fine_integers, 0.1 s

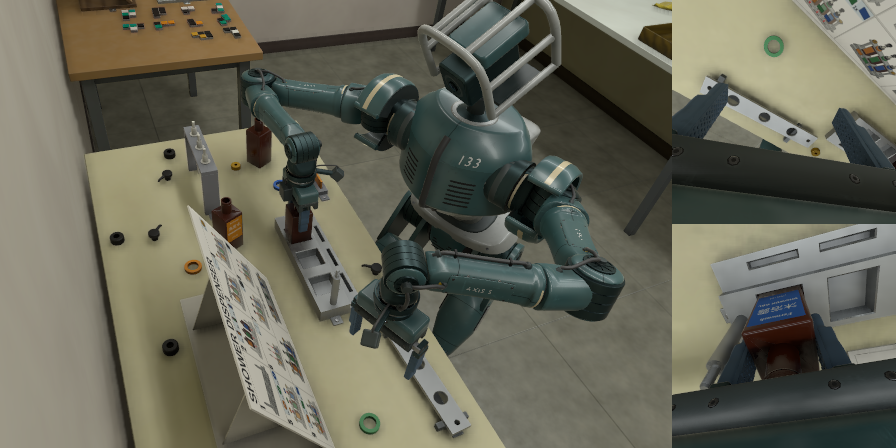R 311 -230 88, 0 0 -100, 41 91 0, 51. L 522 179 210, 0 0 -100, 0 -100 0, 110. Base. Camera 1007 422 995, -57 -44 -69, -67 73 9
31082,-22989,8771,6524,30729,2,5104,52179,17939,20953,31413,15,-1,11000,0,0,0

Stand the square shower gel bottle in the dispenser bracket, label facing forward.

31081,-22988,8671,6525,30728,3,6604,52188,17933,20947,31414,15,-5,11000,-7,5,0
